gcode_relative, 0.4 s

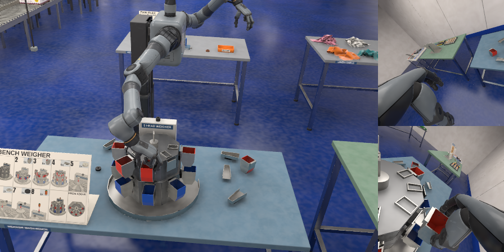R 82 -807 990, -1 0 -100, 100 5 -1, 47, tips 17 14 124, 26 77 125, 6 77 124, -14 43 57. L 469 280 1313, 1 1 -100, -86 51 0, 69, tips 17 -4 124, 27 -89 125, 6 -89 125, -13 -40 67. Base. Camera 315 -1935 1865, -6 86 -51, 99 9 5

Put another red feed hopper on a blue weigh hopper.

T1 G91 G1 X-1.0 Y15.9 Z-9.2 A1.0 B-0.5 C0.5 S31.6
T2 G91 G1 X0.0 Y0.0 Z0.0 A0.0 B0.0 C0.0 S69.4
